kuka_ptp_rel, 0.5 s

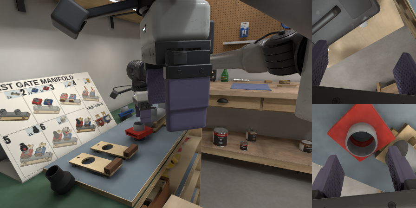R joints 65 77 -68 112 84 -90 27, 434 -438 985, 0 0 -100, 12 -99 0, 64. L joints 85 11 -64 101 90 -115 89, 448 -13 1147, 0 0 -100, 0 -100 0, 94. Torso joints 340. Base. Camera 507 187 1205, -19 -94 -27, -98 21 -4

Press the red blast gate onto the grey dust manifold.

R: PTP_REL {A1 -0.93, A2 -2.02, A3 -0.52, A4 -2.47, A5 -1.38, A6 1.07, A7 -0.56}
